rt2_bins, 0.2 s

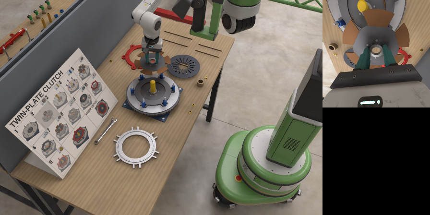R 684 103 173, 0 0 -100, 95 32 0, 39. Base. Camera 165 1132 1250, 26 -56 -79, -91 -42 0

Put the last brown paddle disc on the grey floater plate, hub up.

0 112 161 137 128 128 122 178 128 128 128
